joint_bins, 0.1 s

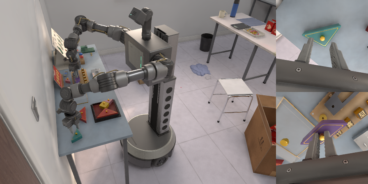R joints 108 45 -117 107 -73 7 11, 500 -342 127, 0 0 -100, -65 -76 0, 12. L joints 97 4 -128 51 -63 29 -101, 669 172 79, 0 0 -100, -89 -46 0, 37. Torso joints 669. Base. Camera 742 1127 1096, -38 -68 -63, -87 49 0

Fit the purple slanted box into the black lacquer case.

125 118 133 131 128 127 141 1 128 128 128 128 128 128 128 86 128 128 128 128
